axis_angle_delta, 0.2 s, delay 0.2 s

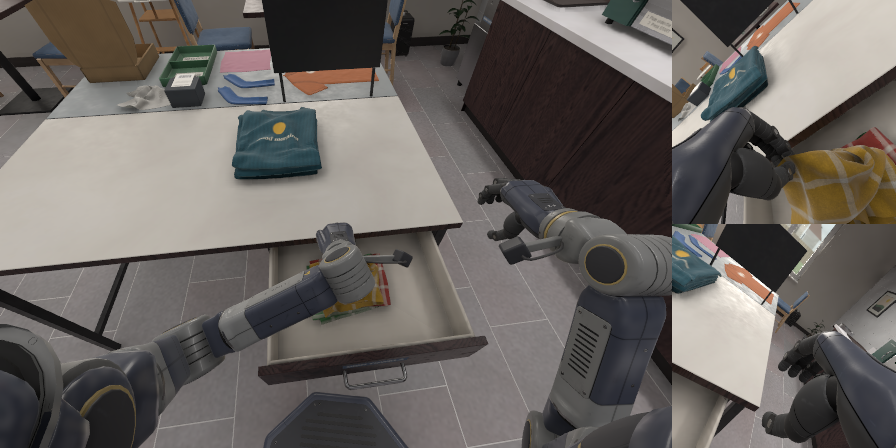R 469 -254 1021, 40 7 -91, 90 15 40, 52, tips 15 13 124, 21 80 126, 4 80 125, -13 81 122, -27 83 109. L 459 23 868, 18 4 -98, -96 -20 -18, 0, tips 16 -44 122, 21 -57 126, 5 -55 125, -12 -51 122, -28 -53 109. Base. Head 5 52. Camera 107 6 1430, 61 5 -79, 9 -100 0

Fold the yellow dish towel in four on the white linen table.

right position: 0.0 0.0 0.0; gripper: 5.2; thumb: 0.0 0.0 0.0; index: 0.0 0.1 0.0; middle: 0.0 0.0 0.0; ring: 0.0 0.0 0.0; little: 0.0 0.1 0.0
left position: 0.7 -3.2 3.9; rotation: 0.09 -0.76 -0.64 4.4; gripper: 0.0; thumb: 0.1 -1.2 -0.6; index: -0.1 1.3 -0.5; middle: -0.1 0.3 -0.1; ring: 0.0 -0.1 0.0; little: 0.0 0.0 0.0
base: 0.0 0.0 0.0
